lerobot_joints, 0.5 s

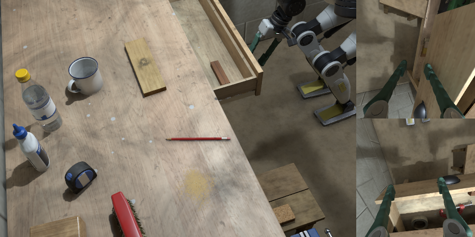R joints 158 17 -100 101 -84 25 172, 580 -116 863, 0 0 -100, 0 100 0, 124. L joints 151 29 -116 128 -70 -21 97, 592 197 731, 43 0 -90, 90 0 43, 52. Torso joints 193. Camera 1074 1090 1731, -11 -59 -80, -95 30 -9
{"right_j1.pos": 158.0, "right_j2.pos": 17.5, "right_j3.pos": -100.0, "right_j4.pos": 100.7, "right_j5.pos": -83.6, "right_j6.pos": 24.7, "right_j7.pos": 172.4, "right_grip.pos": 100, "left_j1.pos": 150.8, "left_j2.pos": 28.5, "left_j3.pos": -115.6, "left_j4.pos": 128.0, "left_j5.pos": -70.2, "left_j6.pos": -21.4, "left_j7.pos": 97.0, "left_grip.pos": 42, "t1.pos": 192.6}

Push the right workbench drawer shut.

{"right_j1.pos": 158.6, "right_j2.pos": 17.5, "right_j3.pos": -99.7, "right_j4.pos": 100.7, "right_j5.pos": -84.0, "right_j6.pos": 25.2, "right_j7.pos": 172.3, "right_grip.pos": 100, "left_j1.pos": 150.6, "left_j2.pos": 28.7, "left_j3.pos": -116.3, "left_j4.pos": 124.6, "left_j5.pos": -68.4, "left_j6.pos": -25.8, "left_j7.pos": 93.2, "left_grip.pos": 42, "t1.pos": 188.4}
